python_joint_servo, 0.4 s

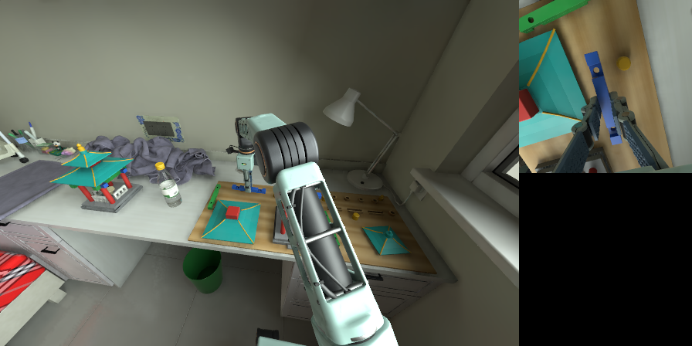R joints -32 46 -9 64 7 71 116, 583 286 76, 0 0 -100, 100 -5 0, 17. Torso joints 218. Base. Camera 7 149 589, 79 12 -59, 15 -99 0
arm.servo_j([-0.566, 0.801, -0.165, 1.112, 0.123, 1.239, 2.026])
arm.gripper.move(0.017)
torso.move(0.218)
base.move(0.000, 0.000, 0.000)

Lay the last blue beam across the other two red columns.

arm.servo_j([-0.547, 0.601, -0.182, 1.219, 0.105, 1.342, 1.978])
arm.gripper.move(0.000)
